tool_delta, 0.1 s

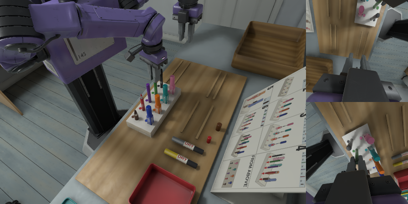R -28 469 547, 0 100 0, 70 0 -72, 12. L 101 386 676, 0 100 0, -86 0 51, 25. Base. Camera 610, -6 74 67, 100 7 0

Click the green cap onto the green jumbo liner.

R500500501500500500513 L500500500 B500500500
